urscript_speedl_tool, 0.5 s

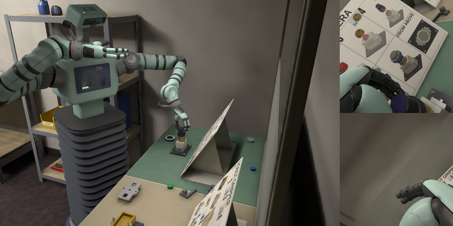R -182 143 941, 69 -5 72, 71 22 -67, 81, tips 13 -10 103, 18 89 104, 3 90 105. L 63 614 1270, 0 100 0, -76 0 65, 28, tips 14 -18 105, 20 -59 105, 6 -59 105. Base. Camera 1589, 0 38 92, 100 0 0

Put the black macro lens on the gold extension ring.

speedl(in_tool([0.000, 0.000, 0.000, 0.00, 0.00, 0.00]), a=5) # right
rq_move(0) # right
set_thumb([0.000, 0.000, 0.000]) # right
set_index([0.000, 0.000, 0.000]) # right
set_middle([0.000, 0.000, 0.000]) # right
speedl(in_tool([0.001, 0.002, 0.004, -0.01, -0.01, 0.84]), a=5) # left
rq_move(208) # left
set_thumb([-0.001, 0.012, 0.003]) # left
set_index([0.003, -0.006, 0.001]) # left
set_middle([0.000, -0.009, 0.002]) # left
set_base([0.000, 0.000, 0.000])
